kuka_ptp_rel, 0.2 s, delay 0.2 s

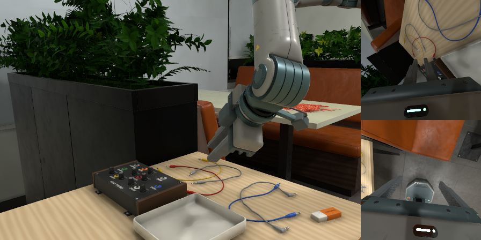R joints 106 7 -101 85 -73 82 -104, 599 64 262, 0 0 -100, 0 -100 0, 128. L joints 110 35 126 102 104 85 -92, 469 649 118, 71 -25 -66, -44 58 -69, 22. Torso joints 728. Camera 63 1164 337, 69 -69 -22, -71 -70 -2

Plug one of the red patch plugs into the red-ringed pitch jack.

L: PTP_REL {A1 -3.60, A2 -3.04, A3 2.82, A4 3.81, A5 12.30, A6 0.08, A7 -14.85}
L: GRIP(16.9)
